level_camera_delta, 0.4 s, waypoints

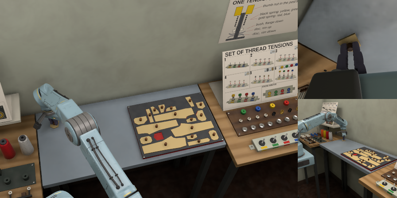R -376 1323 913, 0 100 0, 98 0 -22, 10. Base. Camera 1343, 4 78 63, 100 -5 0

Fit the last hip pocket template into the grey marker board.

R500491500500500500490
